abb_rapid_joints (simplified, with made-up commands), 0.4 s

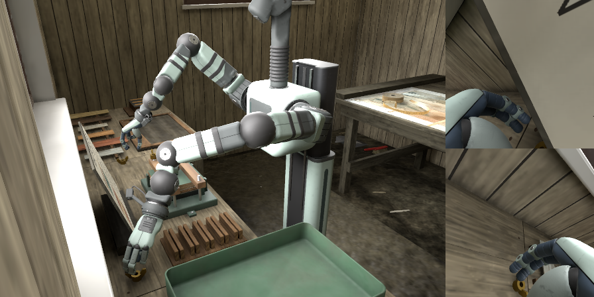R joints 141 19 32 105 56 -2 18, 547 -239 108, -1 1 -100, 82 -58 -1, 33, tips 12 16 105, 20 62 105, 6 62 106, -9 34 55. L joints 108 26 54 66 64 22 9, 679 327 47, 28 0 -96, -55 -82 -16, 33, tips 13 -17 104, 20 -63 105, 5 -63 105, -8 -34 55. Torso joints 618. Base. Camera 757 994 611, -40 -83 -40, -90 44 -3
T_ROB_R: MoveAbsJ [140.7,18.7,32.5,105.4,56.2,-2.3,18.5], v10, fine, tool0;
T_ROB_R: g_MoveTo 33.3;
T_ROB_R: Set_thumb [12.2,16.2,104.5];
T_ROB_R: Set_index [19.7,61.8,105.1];
T_ROB_R: Set_middle [5.7,62.5,105.5];
T_ROB_R: Set_ring [-8.6,33.7,54.8];
T_ROB_L: MoveAbsJ [107.8,26.4,54.2,66.2,63.6,22.1,9.3], v10, fine, tool0;
T_ROB_L: g_MoveTo 33.3;
T_ROB_L: Set_thumb [12.7,-16.7,104.0];
T_ROB_L: Set_index [20.0,-62.5,105.4];
T_ROB_L: Set_middle [5.1,-62.6,105.4];
T_ROB_L: Set_ring [-8.4,-33.9,55.3];
Set_torso [618.0];
Set_base [0.0,0.0,0.0];

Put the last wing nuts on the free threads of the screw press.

T_ROB_R: MoveAbsJ [128.9,18.6,26.5,85.9,63.2,-7.3,26.5], v300, fine, tool0;
T_ROB_R: g_MoveTo 33.8;
T_ROB_R: Set_thumb [12.2,15.4,104.6];
T_ROB_R: Set_middle [5.6,62.6,105.5];
T_ROB_R: Set_ring [-8.6,33.7,54.9];
T_ROB_L: MoveAbsJ [107.9,26.5,54.2,66.5,63.5,22.3,9.3], v10, fine, tool0;
T_ROB_L: g_MoveTo 33.5;
T_ROB_L: Set_thumb [12.8,-16.4,104.1];
T_ROB_L: Set_ring [-8.4,-34.0,54.9];
